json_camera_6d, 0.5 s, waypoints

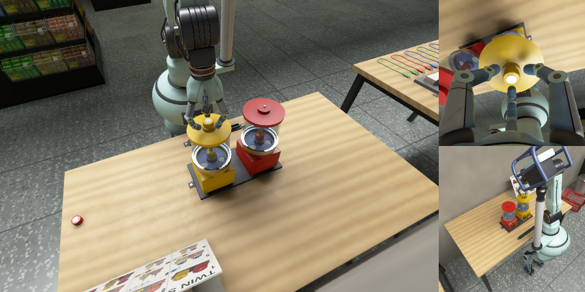R -33 -72 614, 3 65 76, -91 -30 30, 47, tips 0 -32 147, 27 16 146, -27 16 146. Base. Camera 718, -3 -65 -76
{"arm": {"position": [-0.033, -0.072, 0.614], "rotation": [-0.423, 0.696, -0.580, -0.905, -0.301, 0.299], "gripper": 0.047, "thumb": [0.000, -0.032, 0.147], "index": [0.027, 0.016, 0.146], "middle": [-0.027, 0.016, 0.146]}, "base": [0.000, 0.000, 0.000]}

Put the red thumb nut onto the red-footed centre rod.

{"arm": {"position": [-0.074, -0.080, 0.583], "rotation": [-0.329, 0.723, -0.608, -0.944, -0.228, 0.239], "gripper": 0.047, "thumb": [0.000, -0.031, 0.146], "index": [0.027, 0.016, 0.146], "middle": [-0.027, 0.016, 0.146]}, "base": [0.000, 0.000, 0.000]}
